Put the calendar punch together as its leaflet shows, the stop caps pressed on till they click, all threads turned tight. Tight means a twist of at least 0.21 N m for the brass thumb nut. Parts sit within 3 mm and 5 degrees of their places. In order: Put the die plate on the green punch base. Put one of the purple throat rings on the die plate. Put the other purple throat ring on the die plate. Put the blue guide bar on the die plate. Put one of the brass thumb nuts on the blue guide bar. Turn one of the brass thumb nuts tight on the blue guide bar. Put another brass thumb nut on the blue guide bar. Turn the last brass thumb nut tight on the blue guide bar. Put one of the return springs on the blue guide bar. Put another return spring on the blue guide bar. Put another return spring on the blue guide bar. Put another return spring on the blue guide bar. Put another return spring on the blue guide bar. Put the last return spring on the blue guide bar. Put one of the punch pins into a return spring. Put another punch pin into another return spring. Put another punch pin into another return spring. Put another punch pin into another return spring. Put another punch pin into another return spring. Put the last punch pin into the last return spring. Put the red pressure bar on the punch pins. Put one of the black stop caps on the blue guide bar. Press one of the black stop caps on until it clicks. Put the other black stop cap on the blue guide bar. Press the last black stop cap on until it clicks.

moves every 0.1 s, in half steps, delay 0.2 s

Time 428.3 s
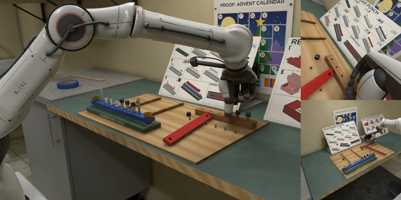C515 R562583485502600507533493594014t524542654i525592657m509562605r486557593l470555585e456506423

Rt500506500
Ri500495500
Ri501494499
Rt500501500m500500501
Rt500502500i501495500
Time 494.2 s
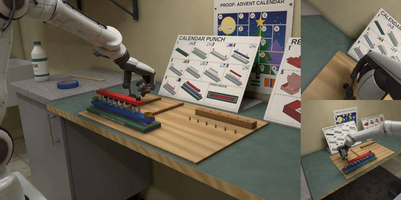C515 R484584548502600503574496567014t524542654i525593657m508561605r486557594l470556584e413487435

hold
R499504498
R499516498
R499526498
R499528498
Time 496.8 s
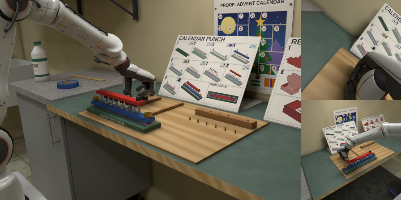C515 R484591548502600503575496567001t524549654i526581656m509561599r486557589l470556580e414488437

Rm500500496r500501496l500501497
R499484496m500500496r499501496l500501497
R494460494m500500496r499501496l500501497
R480438484m500501496r499501497l500501497
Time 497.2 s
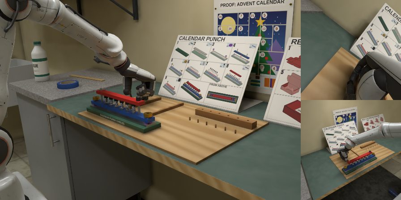C515 R484590548502600503575496567001t525549654i526581656m509562594r486558584l470558575e413488437

R457428468
R441428457m500502498r500502498l500501499
R432432451
R429438448
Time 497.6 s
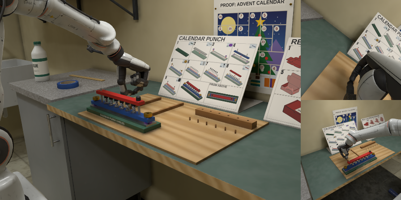C515 R476576542503600504575495567001t525549654i526581656m509563590r486559581l469559573e406484426

R429442446498500501500
R426446445
R424456446
R436482454
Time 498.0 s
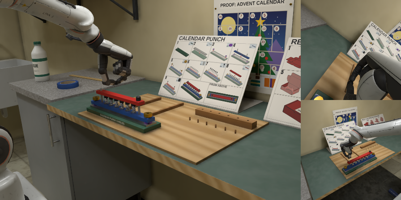C515 R462564532503600504575494566002t525549654i526581656m509564589r486560580l469559573e399482413

R461518473
R485534488
R496522495
R499504498
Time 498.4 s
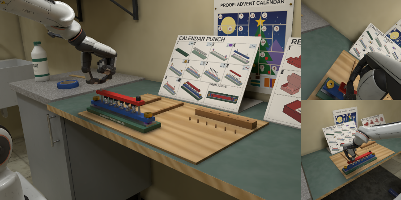C515 R451563525503600504575495566002t525549654i526581656m509564589r486560580l469559573e394482400

hold
hold
hold
hold
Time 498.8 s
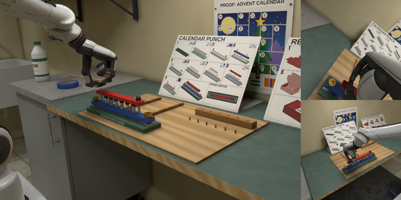C515 R451565524503600503575496567002t525549654i526581656m509564589r486560580l469559573e394482401

hold
R502500499
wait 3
R500502500
R498508501
R499510498
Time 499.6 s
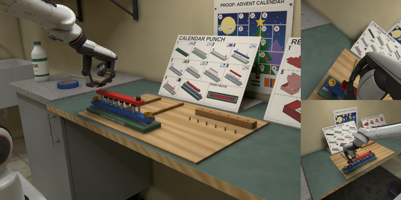C515 R451565525502600503575496567002t525549654i526581656m509564589r486560580l469559573e394482401

R499508498
hold
hold
R501500497
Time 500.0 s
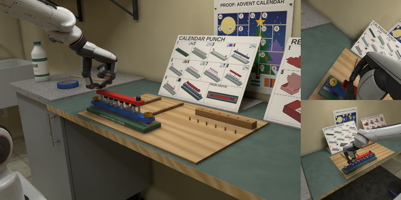C515 R451567525502600503575496567002t524550654i526581656m509564589r486560580l469559573e395482401

hold
hold
hold
R499502498
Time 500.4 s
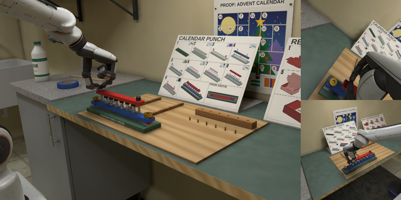C515 R451567525502600503575496567002t524550654i526581656m509564589r486560580l469559573e395482401

R499504498
hold
hold
hold
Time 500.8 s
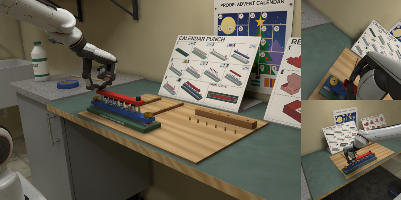C515 R451568525502600503575496567002t524550654i526581656m509564589r486560580l469559573e395482402

Rt501504499i501496498
Rt500500499i500499500
Rt500499500i500501500
Rt500498500i500502500
Rt500498500
Rt500497500i499502500
Rt500495500i499506499m500499506r500500504l501498503
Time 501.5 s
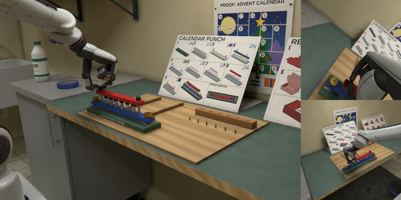C515 R451568525502600503575496567005t524547654i526583657m509564589r486560580l469559573e395482402

Rt500497501i499505500m500499508r500498505l501496505
Rm500500508r500496506l501498507
Ri500501500m500500508r500498508l500499505
R501490497m500500503
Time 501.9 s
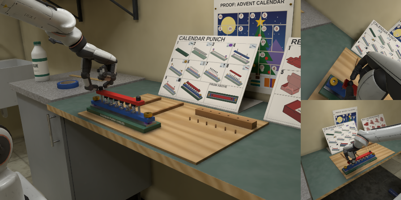C515 R451568525502600503575496567011t524543654i525588656m509563594r486559583l469557575e395482402

R501472497m500500503r500501505l500500502
R499468498m500500503r500500503l501500502
R499482498l501500502
Rm500500503r500500502l501500502
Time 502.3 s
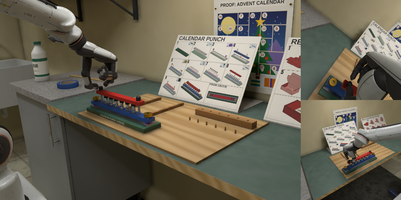C515 R451564525503600503575496567011t524543655i525590656m509563601r486557592l469556581e394482400

Rm500500502l500500502
hold
Rt500505500i500495500m500500501
hold
Ri500495500
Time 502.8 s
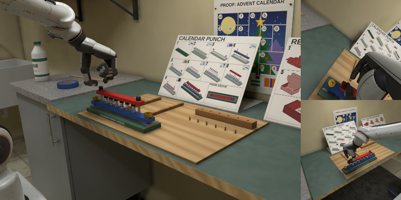C515 R451563525503600503575496567011t524543655i525590656m509562605r486557594l469556584e394482400

Rt500503500i500495500
Ri500495500
Rt500503500i500495500
Rt500504500i500495500
